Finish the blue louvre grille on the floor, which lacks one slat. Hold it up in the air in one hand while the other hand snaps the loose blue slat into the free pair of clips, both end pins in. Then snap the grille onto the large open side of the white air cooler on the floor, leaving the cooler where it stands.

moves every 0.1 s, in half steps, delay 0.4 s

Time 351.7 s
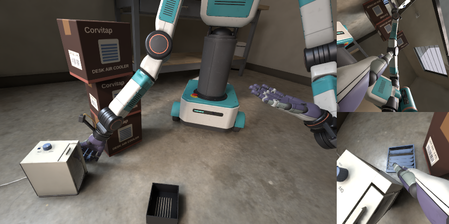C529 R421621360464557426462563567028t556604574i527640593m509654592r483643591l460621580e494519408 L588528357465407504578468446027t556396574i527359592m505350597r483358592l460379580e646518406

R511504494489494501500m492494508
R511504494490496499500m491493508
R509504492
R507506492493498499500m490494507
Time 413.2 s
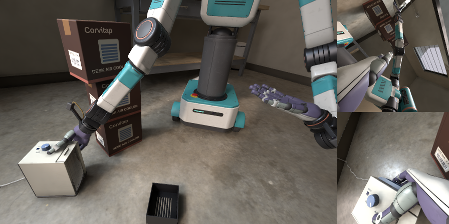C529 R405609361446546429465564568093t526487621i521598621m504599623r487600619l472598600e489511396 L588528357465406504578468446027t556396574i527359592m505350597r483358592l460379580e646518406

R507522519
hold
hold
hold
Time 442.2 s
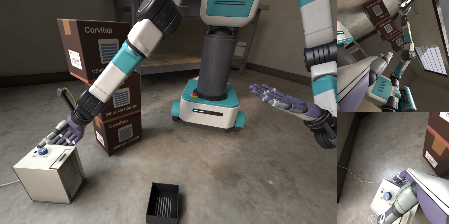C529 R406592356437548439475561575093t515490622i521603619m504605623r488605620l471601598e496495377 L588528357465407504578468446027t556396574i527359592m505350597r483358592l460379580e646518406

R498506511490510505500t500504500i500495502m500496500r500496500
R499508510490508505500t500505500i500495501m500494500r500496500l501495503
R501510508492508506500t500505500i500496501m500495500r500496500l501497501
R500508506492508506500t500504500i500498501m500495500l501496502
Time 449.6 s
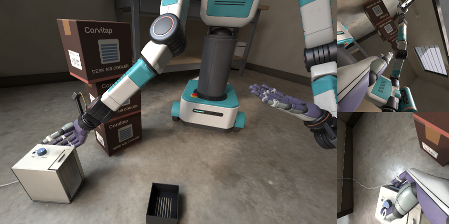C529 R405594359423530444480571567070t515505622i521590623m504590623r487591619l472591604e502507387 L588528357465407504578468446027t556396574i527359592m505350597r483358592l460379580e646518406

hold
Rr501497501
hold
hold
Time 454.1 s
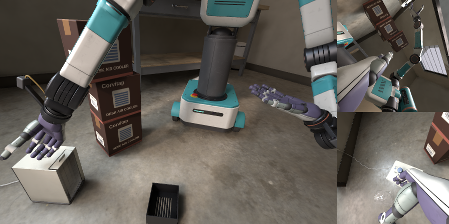C529 R409577327447554435477564573093t515493622i522601620m504603623r487604620l472600599e484474368 L588528357465407504578468446027t556396574i527359592m505350597r483358592l460379580e646517406

R498512487490496494500t500491495i500508494m500510494r500507496l501506496
R498512496491498495500t501489495i500510493m500511493r501507495l500509493
R499512502494498498500t499491496i500509494m500509494r500509494l500508493
R500510503496498499500t500494497i500506496m500505496r500507495
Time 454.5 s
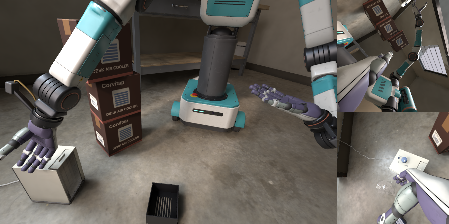C529 R408579319454550426479574563093t515489621i522605618m504606623r487607619l471603597e480478372 L588528357465407504578468446027t556396574i527359592m505350597r483358592l460379580e646518406

R500508503
R500508506l500501499
hold
Rl500501499
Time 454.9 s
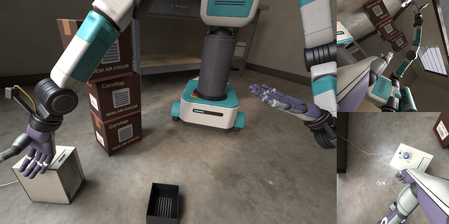C529 R408582318457546422480579558093t515477616i522616611m504618615r488616613l472612591e478482375 L588528357465407504578468446027t556396574i527359592m505350597r483358592l460379580e646518406

hold
hold
hold
hold
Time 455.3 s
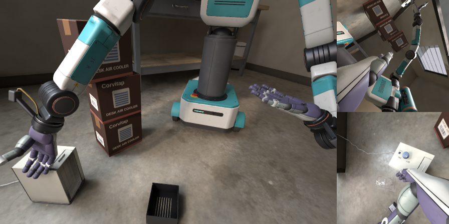C529 R408583318458546422480580557093t514475615i522619609m504620613r487620610l471615588e477484376 L588528357465407504578468446027t556396574i527359592m505350597r483358592l460379580e646518406

hold
R497502500500504500500
R496504502500508500500
R499506504500508500500
R500504503501504498500
R500504506503502500500
R501502508504500501500
R502502510506498500500
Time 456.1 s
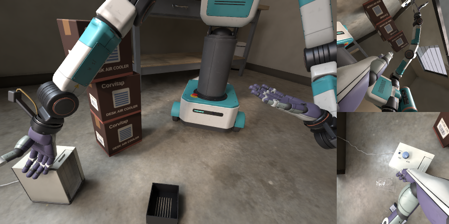C529 R407584319455546423482580558093t513475615i522619609m504620613r487620610l471615588e478486377 L588528357465407504578468446027t556396574i527359592m505350597r483358592l460379580e646518406

R501502511504498498500m500503499
R501502511504496498500
R501502511506496500500
Rm500504499
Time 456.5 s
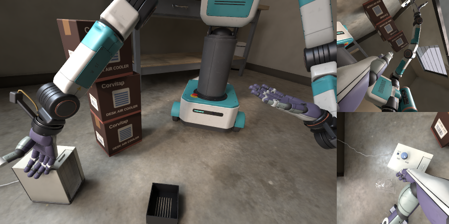C529 R407585320454547425483578560093t513475615i522619609m504618614r487620610l471615588e479487378 L588528357465407504578468446027t556396574i527359592m505350597r483358592l460379580e646517406

Rm500504498
Rm500504498
Rt501499500m500504498l500501499
Rm500505498
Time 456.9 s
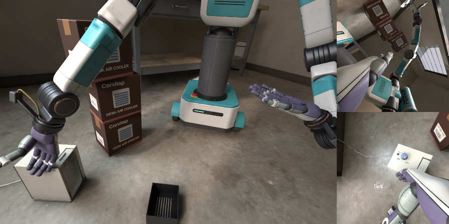C529 R407585321456550425482577562093t513475615i522619609m504618614r487620610l471614588e479486377 L588528357465407504578468446027t556396574i527359592m505350597r483358592l460379580e646518406

hold
hold
R500502503
Rm500504498
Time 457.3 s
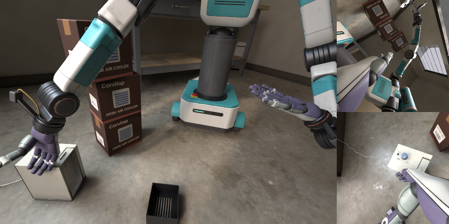C529 R407585321456550426482576562093t515476615i522619609m504619614r487620610l471615588e479486377 L588528357465407504578468446027t556396574i527359592m505350597r483358592l460379580e646518406

R500504506502498501500
R501504508
R499504510503498500500
R501506511m499505498
R499506513503498500500
R499506513503498500500m499506498e504500498
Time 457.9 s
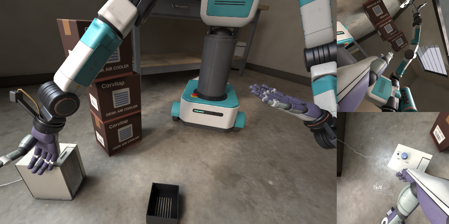C529 R408585322456551426482576563093t515474615i522619609m504619614r487620610l471615588e479486376 L588528357465407504578468446027t556396574i527359592m505350597r483358592l460379580e646517406

R498506514503498500500m499507497e505502497
R500506516506496500500e504500498
R500506516
R499506513503498500500m500508497
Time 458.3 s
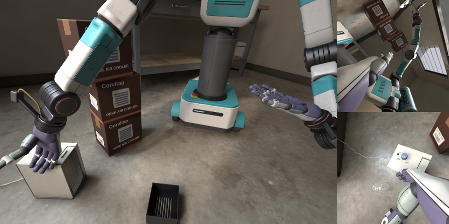C529 R408586323457552426481575564093t515474615i522619609m504618614r487620610l471615588e479485376 L588528357465407504578468446027t556396574i527359592m505350597r483358592l460379580e646518406

R499506513503498500500
R500506516503498500500m500508496
R499506513503498500500
R498506511503498500500
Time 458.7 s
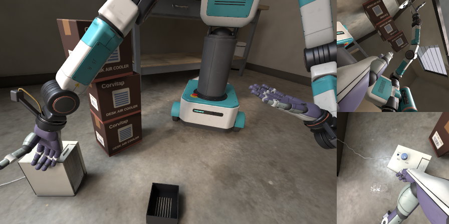C529 R408586325459554427480573565093t515474615i522619609m504619614r487620610l471615588e480484375 L588528357465407504578468446027t556396574i527359592m505350597r483358592l460379580e646518406

R499506510m499508496
R499506510502498501500
Rm499509496
R499506510
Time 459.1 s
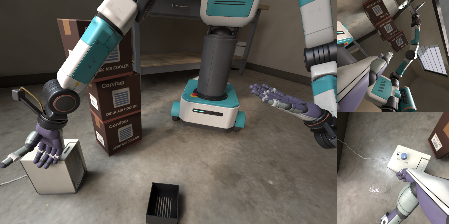C529 R408586327460556428480572567093t515474615i522619609m504619614r487620610l471615587e480483375 L588528357465407504578468446027t556396574i527359592m505350597r483358592l460379580e646518406

hold
Rm500509495
hold
hold
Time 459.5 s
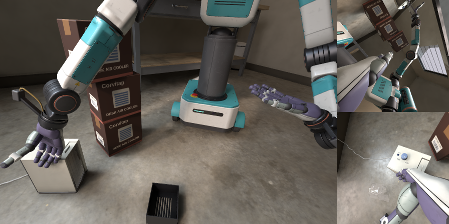C529 R408587327460557428479571567093t515474615i522619609m504619614r487620610l471615587e480483375 L588528357465407504578468446027t556396574i527359592m505350597r483358592l460379580e646518406

R499502502
R500498497m499509496
R501492493
R501484493m499505498
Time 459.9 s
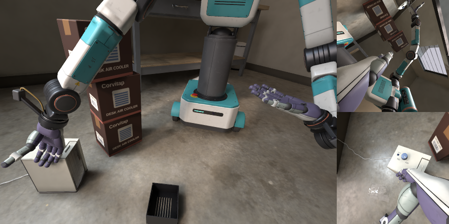C529 R408587328461557428478571567093t515474615i522619609m504620613r487620610l471615587e480483374 L588528357465407504578468446027t556396574i527359592m505350597r483358592l460379580e646518406

R501474496502500501500m500501500
R503464497m500494503
R505460504502500504500m501492504
R505458515503502505500
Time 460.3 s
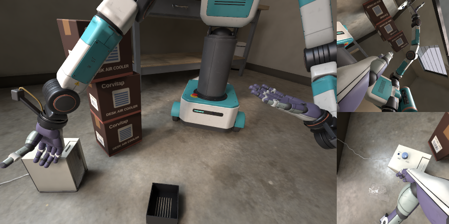C529 R408586327460557428479571567093t515474615i522619609m504626610r487620610l471615587e480483374 L588528357465407504578468446027t556396574i527359592m505350597r483358592l460379580e646518406

R507464522499510510500
R509470524494520513500
R511476530490524515500
R511476539487526518500
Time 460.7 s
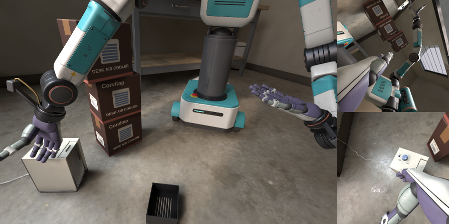C529 R409579327460557428478570568093t515474615i522619609m504623612r487620610l471615587e481474369 L588528357465407504578468446027t556396574i527359592m505350597r483358592l460379580e646518406

R514480547487526518500e543492487
R518482553488526516500e528486490
R520482560490526518500
R523486562490524518500
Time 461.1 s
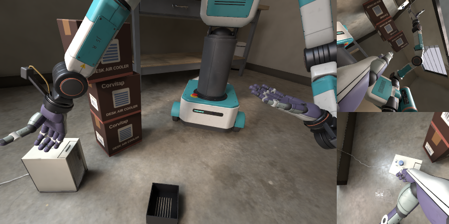C529 R410572332446550432480570568093t515474615i522619609m504620614r487620610l471615587e489468364 L588528356465407504578468446027t556396574i527359592m505350597r483358592l460379580e646518406

R523490562490522515500
R522492559491520513500
R521494555492518512500e534512501
R519496548494514510500e531514501
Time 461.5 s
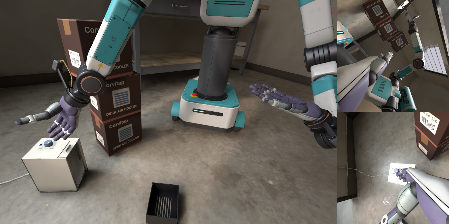C529 R413567344428536441483574565093t515474615i522619609m504620614r487620610l471615587e496465362 L588528357465407504578468446027t556396574i527359592m505350597r483358592l460379580e646518406

R512496537493512508500e523510501
R509498529496510505500
R507498519497506503500
R505500512
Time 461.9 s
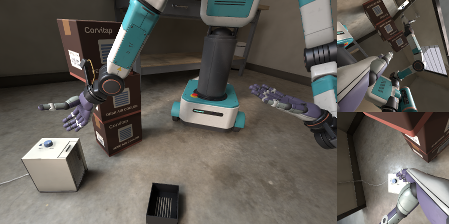C529 R418565359416523451485577562093t515474615i522619609m504620614r487620610l471615587e505467361 L588528357465407504578468446027t556396574i527359592m505350597r483358592l460379580e646518406

R503500505
hold
hold
hold
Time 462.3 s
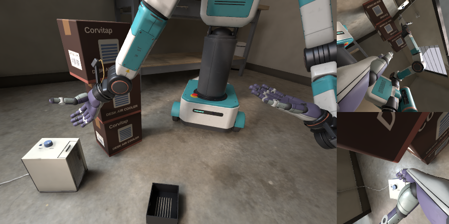C529 R420565364412519456486578561093t515474615i522619609m504620614r487620610l471615587e507468362 L588528357465407504578468446027t556396574i527359592m505350597r483358592l460379580e646518406

hold
hold
hold
hold
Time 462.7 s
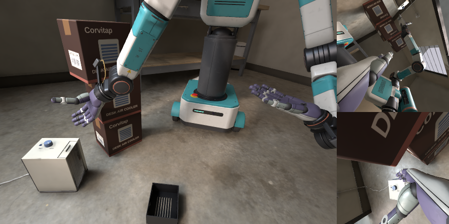C529 R420565365412519456486578561093t515474615i522619609m504620614r487620610l471615587e507468362 L588528357465407504578468446027t556396574i527359592m505350597r483358592l460379580e646518406

hold
hold
hold
hold
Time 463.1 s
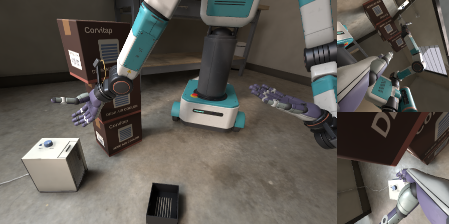C529 R420565365412519456486578561093t515474615i522619609m504620614r487620610l471615587e507468362 L588528357465407504578468446027t556396574i527359592m505350597r483358592l460379580e646518406

hold
hold
hold
hold
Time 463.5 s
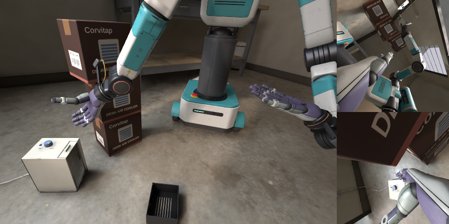C529 R420565365412519456486578561093t515474615i522619609m504620614r487620610l471615587e507468362 L588528357465407504578468446027t556396574i527359592m505350597r483358592l460379580e646518406

done
